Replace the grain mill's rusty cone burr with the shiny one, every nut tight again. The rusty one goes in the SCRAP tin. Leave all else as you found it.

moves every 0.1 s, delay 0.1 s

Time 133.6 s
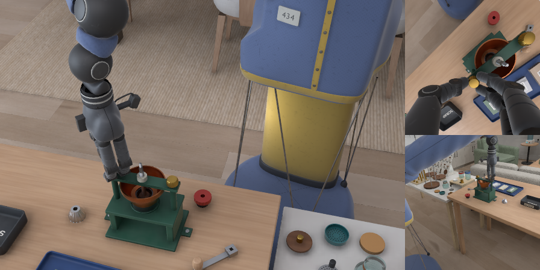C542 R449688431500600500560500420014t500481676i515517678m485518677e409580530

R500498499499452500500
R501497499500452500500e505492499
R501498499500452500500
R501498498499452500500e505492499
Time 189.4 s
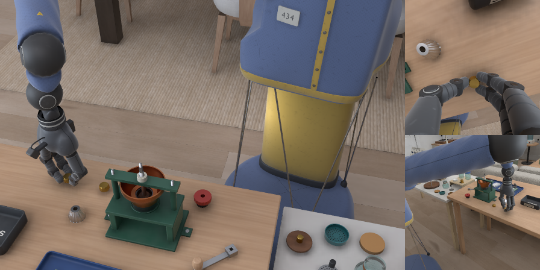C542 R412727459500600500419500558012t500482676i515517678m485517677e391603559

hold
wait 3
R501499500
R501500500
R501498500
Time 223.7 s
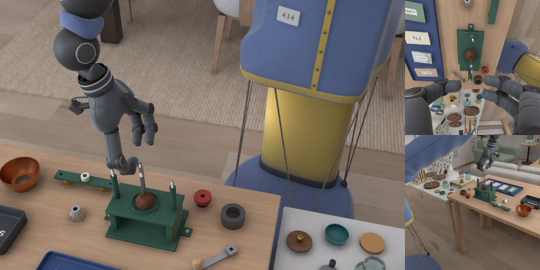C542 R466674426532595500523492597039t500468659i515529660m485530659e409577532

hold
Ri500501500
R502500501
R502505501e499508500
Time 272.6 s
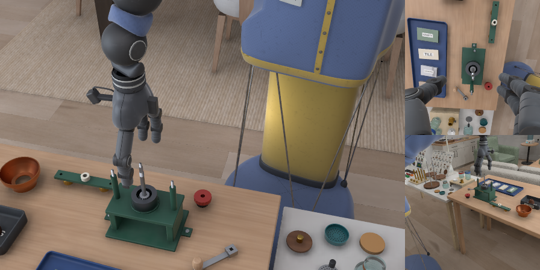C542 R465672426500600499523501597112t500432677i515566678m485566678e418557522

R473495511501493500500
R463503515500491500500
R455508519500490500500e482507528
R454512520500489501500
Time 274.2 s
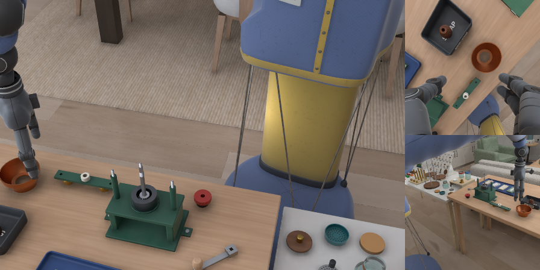C542 R395700454500600500465500594112t500432677i515566678m485566678e393581558

R475514510499494501500
R487512506
R497511503500499501500
R500506501
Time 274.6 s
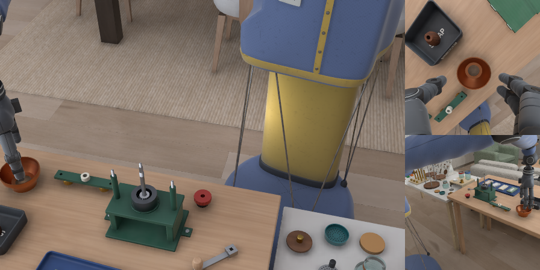C542 R383709459500600500456500590112t500432677i515566678m485566678e390589562

hold
hold
hold
hold
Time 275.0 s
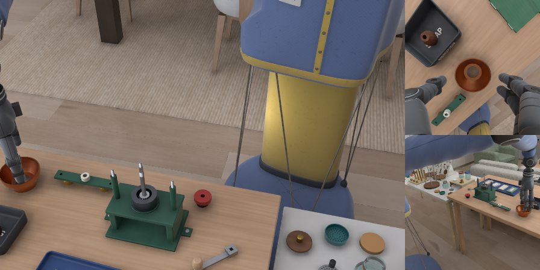C542 R383710459500600500456500590112t500432677i515566678m485566678e390589562

hold
R502498500
hold
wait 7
R501506500e497511498
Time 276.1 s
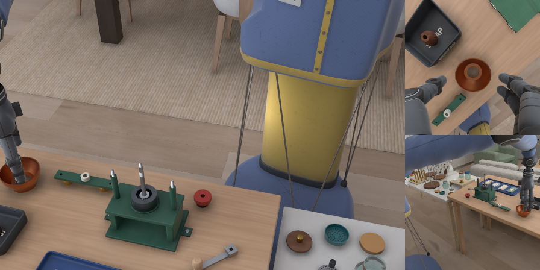C542 R383710459500600500456500590112t500432677i515566678m485566678e390589562

R501514501e495519499
R501519502e495521498
R501518500e497515496
R501515500e499508495
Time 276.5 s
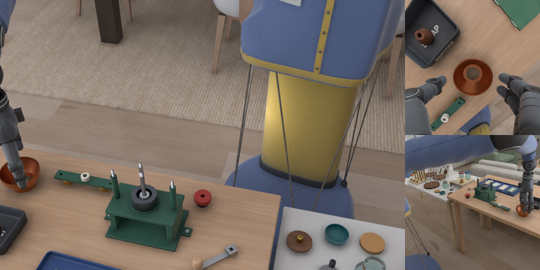C542 R383715459500600500456500590112t500432677i515566678m485566678e389594562

R502511500e499507497
R502505500
hold
hold
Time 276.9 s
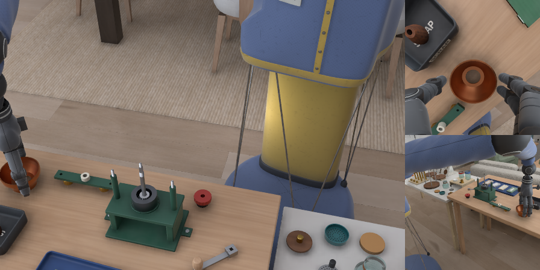C542 R383721459500600500456500590112t500432677i515566678m485566678e388597561

R501498501t500509500i500497500m500496500
Ri500489500m500489500
Ri500489500m500489500
Rt500501500i500496500m500495500
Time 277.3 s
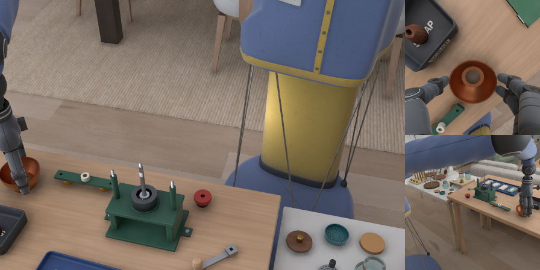C542 R383721459500600500456500590098t500439677i515561678m485560678e388597561

Rt500495500
Rt500501500i500497500m500497500
Rt500509500i500491500m500491500
Rt500516500i500486500m500487500
hold
Rt500515499i500487499m500487499
hold
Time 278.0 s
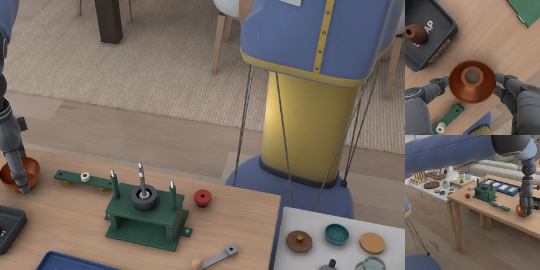C542 R383721459500600500456500590092t500440676i515554678m485554678e388597561

Ri500488499
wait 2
R501487500t500513500i500490499m500490499
R502475500
R506468498500501500500t500512500
R512467497500502500500
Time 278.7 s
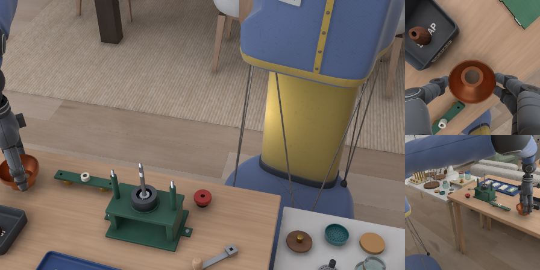C542 R383717459500600500456500590092t500440676i515555678m485554678e388595562

R523469492500505500500e504488494
R533470488500508500500i500491500m500491500e506486488
R539469485501510500500t500512500e507485484
R541467485501510500500e507486483
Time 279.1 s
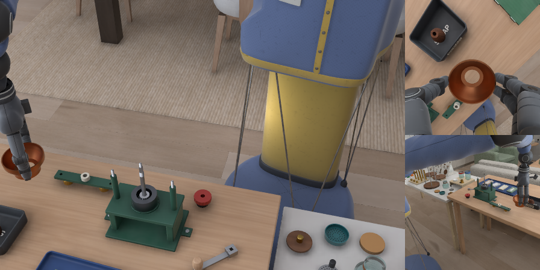C542 R392704455500600499463500593092t500440677i515554678m485554678e390589561

R542467484500510500500m500490500e508486482
R541467484500511499500e509484482
R541467484500510499500t500513500i500489500m500489500e515471480
R542467484500510500500e516471479
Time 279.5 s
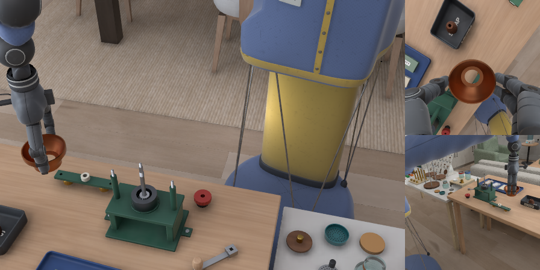C542 R409690449499600500478500598092t500440677i515555678m485554678e394582554

R542467485500510500500t500514500m500489499e516476479
R541468485501510499500e520470479
R543469484500510499500e521471478
R544471484500510500500e518480478
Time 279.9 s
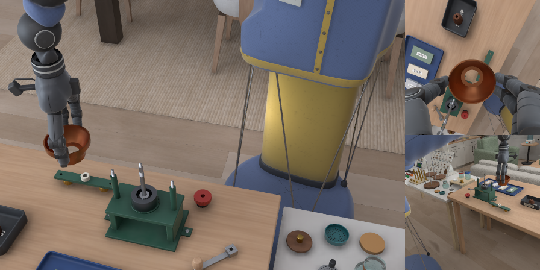C542 R429675441499600500495500600092t500440677i515554678m485554678e404565543

R545475483500510499500e518484476
R546479482500511499500e524476475
R548485482500511500500e525478473
R549490482500510500500e521489471
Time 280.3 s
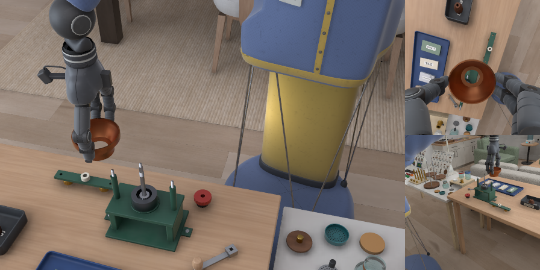C542 R446667434500600500509500600092t500440677i515554678m485554678e412557535

R542498485500508499500e514499474
R531505488500507499500
R519516493
R511525497
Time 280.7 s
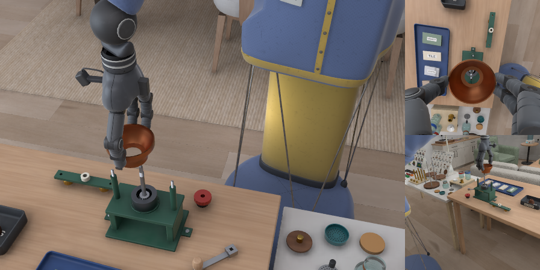C542 R464667426500600500523500597092t500440677i515554678m485554678e420555522

R505532500
R502536500e493521490
R501534501t500513500i500490499e491524491
R501529501499501500500e490525493
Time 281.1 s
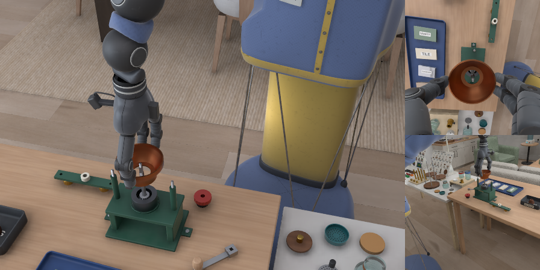C542 R466680426500600501523499597092t500440677i515554678m485554678e418561518

R501522501e492520495
R502514501
R502505501
Rt500512500i500491500m500491500
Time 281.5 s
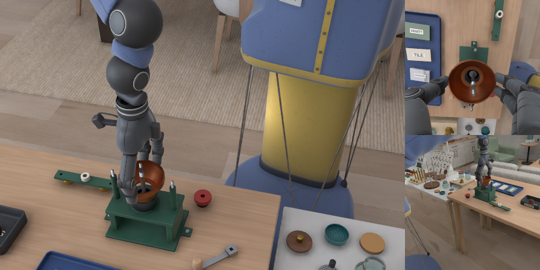C542 R466691426500600500524500597092t500440677i515554678m485554678e415569515

hold
R501498500
hold
Rt500514500i500489499m500489499
hold
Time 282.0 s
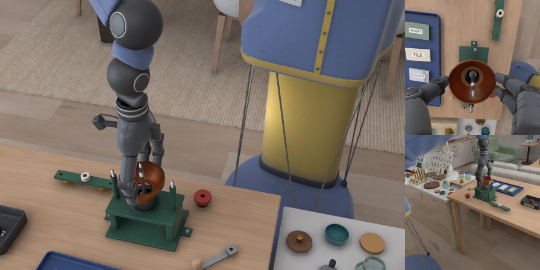C542 R466692426500600500524500597092t500440677i515554678m485554678e415569516

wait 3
Rt500513500i500491500m500490500
hold
R501499502
R501500502
R502502502
R502502501t500514500i500489499m500489499
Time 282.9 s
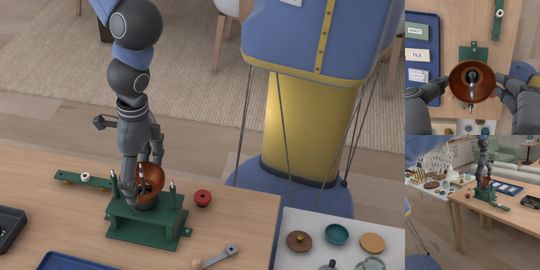C542 R466692426500600500524500597092t500440677i515555678m485554678e415569516

R501502500
R501502500
R501503501
R501503501
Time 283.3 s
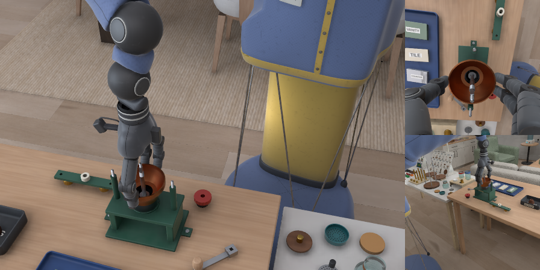C542 R466694426500600500524500597092t500440677i515554678m485554678e415570515

R501503501
R502502500t500513500i500491500m500490500
R501498501
R501498501
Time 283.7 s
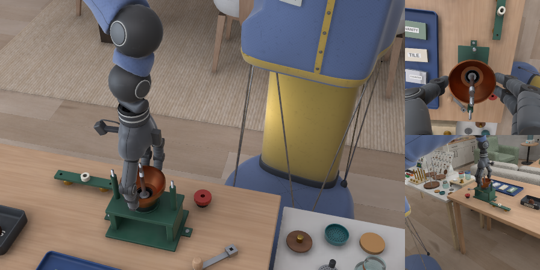C542 R466695427500600500524500597092t500440677i515555678m485554678e414571515

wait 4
Rt500512500m500491500
Rt500506500i500496500m500495500
R501499500500499500500t500499500i500501500m500501500
Rt500498500i500502500m500502500
Rt500497500i500503500m500503500
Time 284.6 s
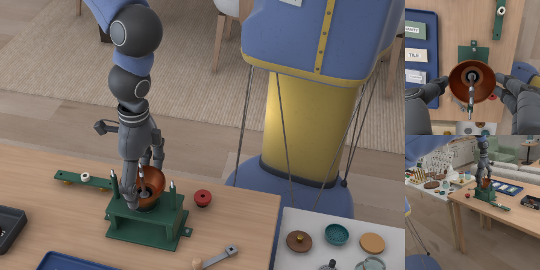C542 R466695427500600500524500597093t500439677i515555678m485555678e414572515

Rt500496500i500504500m500504500
Rt500492500i500509500m500510500
Rt500495500
Ri500506500
